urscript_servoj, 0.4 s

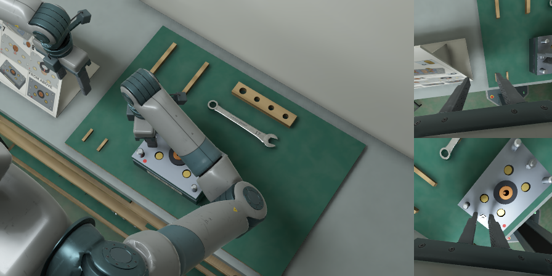R joints 44 12 -67 108 48 -110 137, 464 16 80, 0 -1 -100, -85 -53 0, 28. L joints 80 52 -98 130 -105 83 -100, 447 236 174, 0 0 -100, 0 -100 0, 68. Torso joints 828. Base. Camera -10 -527 1658, 32 25 -92, 57 -82 -3
servoj([0.7695, 0.2045, -1.1773, 1.8827, 0.8327, -1.9231, 2.3948]) # right
rq_move(199) # right
servoj([1.3921, 0.9030, -1.7030, 2.2768, -1.8357, 1.4437, -1.7429]) # left
rq_move(119) # left
set_torso([0.828])
set_base([0.000, 0.000, 0.0000])

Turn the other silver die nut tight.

servoj([0.8163, 0.2195, -1.2367, 1.8775, 0.8760, -1.8758, 2.1790]) # right
servoj([1.3901, 0.9024, -1.7039, 2.2749, -1.8378, 1.4424, -1.7437]) # left
set_torso([0.829])
set_base([0.000, 0.000, 0.0003])
